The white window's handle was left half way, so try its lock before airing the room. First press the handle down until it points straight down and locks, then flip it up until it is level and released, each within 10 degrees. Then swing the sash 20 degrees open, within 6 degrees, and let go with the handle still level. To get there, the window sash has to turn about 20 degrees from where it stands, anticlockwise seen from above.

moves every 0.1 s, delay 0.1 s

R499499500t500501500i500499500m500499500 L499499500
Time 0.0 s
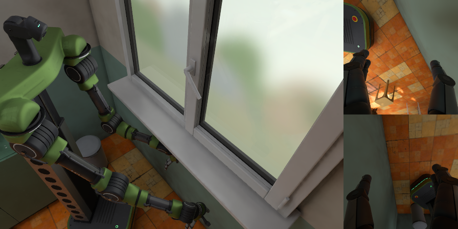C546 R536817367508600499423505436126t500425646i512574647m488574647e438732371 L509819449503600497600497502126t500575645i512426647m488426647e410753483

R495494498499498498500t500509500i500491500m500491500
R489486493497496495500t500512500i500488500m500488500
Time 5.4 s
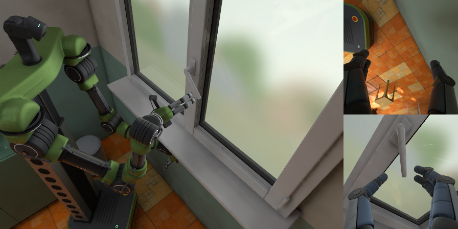C546 R514646417576490565541429442057t500462645i512536647m488536647e450720374 L509819449503600497600497502126t500575645i512426647m488426647e411753483

R520498519
R523498523
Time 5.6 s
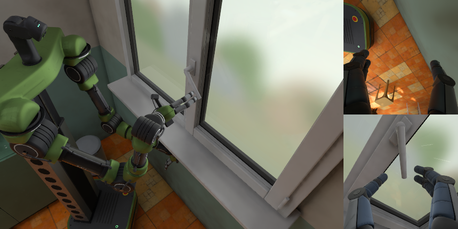C546 R517646419576490565541429442057t500462645i512536647m488536647e451719375 L509819449503600497600497502126t500575645i512426647m488426647e411753483

R520500523
R515502521
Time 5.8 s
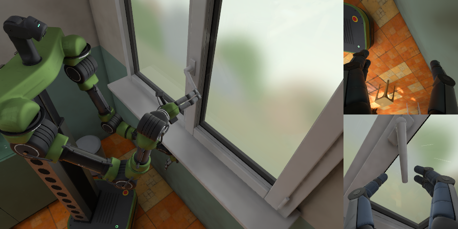C546 R521646423575490565541429442057t500462645i512536647m488536647e452718378 L509819449503600497600497502126t500575645i512426647m488426647e411753483

R505507520502500502500
R496511520505500504500
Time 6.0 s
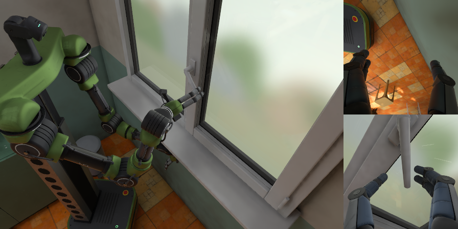C546 R523646426575490565541429442057t500462645i512536647m488536647e453717380 L509819449503600497600497502126t500575645i512426647m488426647e411753483

R488516521510500508500
R483517523514500511500
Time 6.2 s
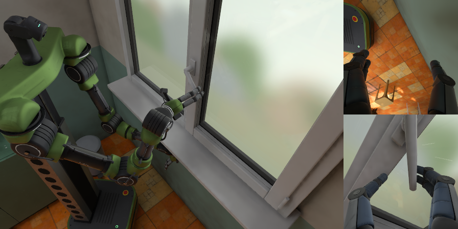C546 R523648429576491565542432440057t500462645i512537647m488537647e452719382 L509819449503600497600497502126t500575645i512426647m488426647e410753483

R479516525516500513500
R476516528517499514500i500491500m500489500
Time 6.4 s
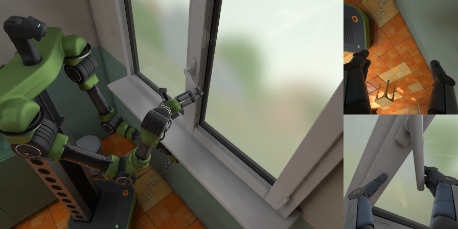C546 R521650432577489563545439435070t500462645i512548647m488550647e449722384 L509819448503600498600498502126t500575645i512426647m488426647e410753483

R474514530517499515500i500483500m500479500
R473511531518499516500i500477499m500472499 L498499502
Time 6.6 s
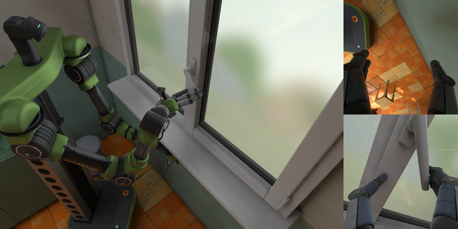C546 R519651435577489563549448430076t500462645i512554646m488557646e447724386 L509819448502600498600498502126t500575645i512426647m488426647e411753483

R473506532519499516500i500473499m500469499
R473503531519499515500i500469498m500466498
